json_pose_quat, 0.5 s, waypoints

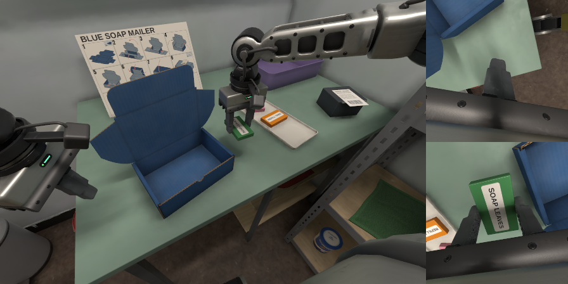R 459 -231 117, 0 -1 -100, -7 100 -1, 50. L 341 129 162, 6 -17 -98, -90 42 -13, 0. Base. Head -20 46. Camera 116 -28 451, 66 -24 -72, -34 -94 0
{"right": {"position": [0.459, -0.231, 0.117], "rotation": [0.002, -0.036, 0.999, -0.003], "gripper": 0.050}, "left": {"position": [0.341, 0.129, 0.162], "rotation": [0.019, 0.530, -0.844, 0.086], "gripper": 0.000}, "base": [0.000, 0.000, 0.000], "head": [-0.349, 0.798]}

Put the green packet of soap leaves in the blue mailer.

{"right": {"position": [0.412, -0.037, 0.107], "rotation": [0.001, -0.155, 0.988, 0.000], "gripper": 0.040}, "head": [-0.348, 0.797]}
